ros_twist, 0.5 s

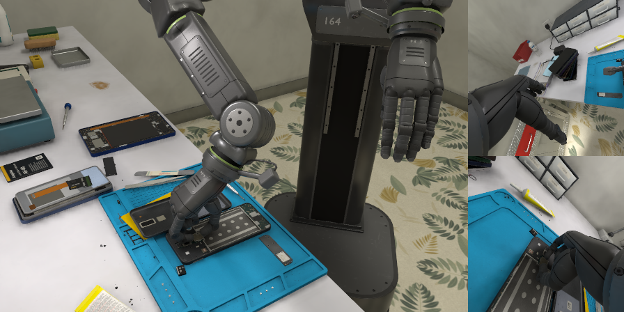R 601 -229 8, 0 0 -100, 65 -76 0, 5, tips 14 26 91, 16 50 92, 6 38 53, -8 35 48, -18 34 43. L 566 28 220, 0 0 -100, -100 0 0, 81, tips 13 10 103, 18 -89 104, 3 -90 105, -11 -90 102, -24 -88 86. Camera 1085 -55 502, -81 -19 -55, -23 97 0

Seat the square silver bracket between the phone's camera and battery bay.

right_twist: {linear: {x: 0.000, y: 0.000, z: 0.000}, angular: {x: 0.00, y: 0.00, z: 0.00}}
right_gripper: {position: 0.010}
right_thumb: {thumb_x: -0.002, thumb_y: -0.012, thumb_z: 0.002}
right_index: {index_x: -0.004, index_y: 0.017, index_z: 0.004}
right_middle: {middle_x: 0.000, middle_y: -0.002, middle_z: 0.004}
right_ring: {ring_x: 0.000, ring_y: 0.000, ring_z: 0.005}
right_little: {little_x: -0.001, little_y: 0.000, little_z: 0.002}
left_twist: {linear: {x: 0.000, y: 0.000, z: 0.000}, angular: {x: 0.00, y: 0.00, z: 0.00}}
left_gripper: {position: 0.081}
left_thumb: {thumb_x: 0.000, thumb_y: 0.000, thumb_z: 0.000}
left_index: {index_x: 0.000, index_y: 0.000, index_z: 0.000}
left_middle: {middle_x: 0.000, middle_y: 0.000, middle_z: 0.000}
left_ring: {ring_x: 0.000, ring_y: 0.000, ring_z: 0.000}
left_little: {little_x: 0.000, little_y: 0.000, little_z: 0.000}
